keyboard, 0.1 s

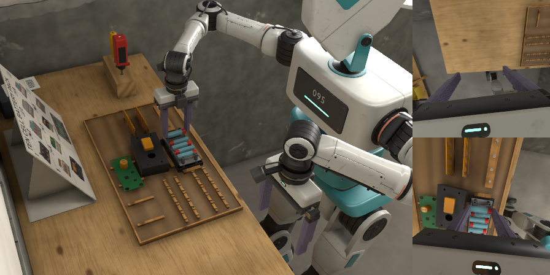R -48 1078 1222, 0 100 0, 90 0 44, 64. L 208 893 703, 0 100 0, -50 0 86, 128. Base. Camera 1154, 3 67 74, 100 -5 0

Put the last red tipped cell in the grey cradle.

R> f5 x5
